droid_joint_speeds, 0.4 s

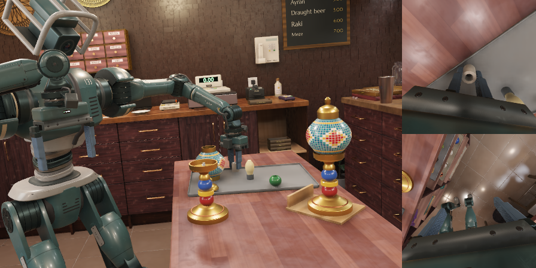R joints 100 51 -84 114 -78 100 -115, 402 -200 250, 0 0 -100, 0 -100 0, 110. L joints 87 92 -109 96 -92 68 84, 332 538 29, -1 0 -100, 98 -18 -1, 28. Torso joints 385. Base. Camera 1161 -618 430, -64 75 -18, 77 64 -8

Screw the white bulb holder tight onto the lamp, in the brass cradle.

[0.00, 0.00, 0.00, 0.00, 0.00, 0.00, 0.00, 0.00, 0.09, -0.07, 0.17, 0.06, 0.01, 0.26, 0.13, 0.83, 0.000, 0.000, 0.000, 0.000]
